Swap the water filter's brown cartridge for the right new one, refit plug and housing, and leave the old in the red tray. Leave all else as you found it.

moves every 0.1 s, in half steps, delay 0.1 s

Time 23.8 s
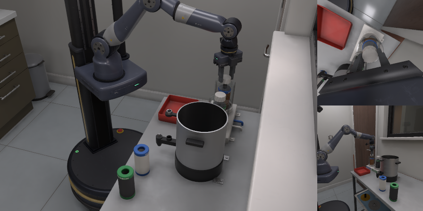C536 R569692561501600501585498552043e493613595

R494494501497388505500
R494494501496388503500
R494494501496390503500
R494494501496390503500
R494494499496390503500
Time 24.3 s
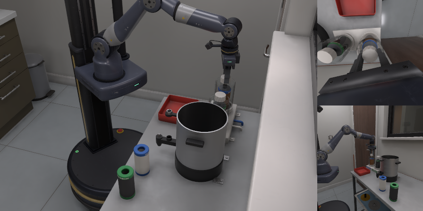C536 R569692561501600502499498600043e493614595

R494494499496388503500
R494494499496388501500
R494494499496388501500
R494492499496388501500
R494492499498388500500
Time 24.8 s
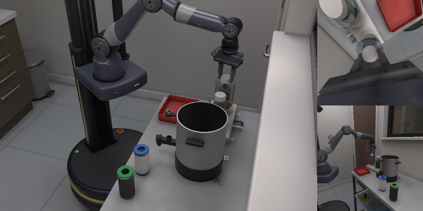C536 R569692562500600501413499549043e493614595

R494492499498390500500
R496492499498390500500
R496492499498388500500
R496492499498388500500
R496492499498396500500
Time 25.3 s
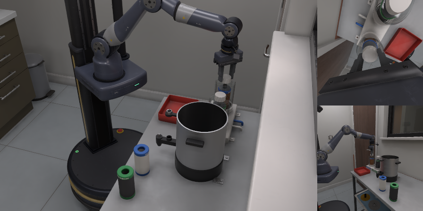C536 R569691562500600501414500449043e493614595

R496492499498436500500
R496492499498476500500
hold
hold
R496480499498504500500
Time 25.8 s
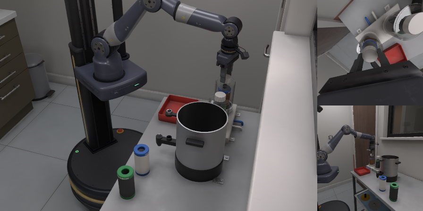C536 R568691562500600501440500420043e493614595

R496464499498510500500
R496432499498518500500
R496396499498526498500
R496360499497532496500
R494500501500500500500
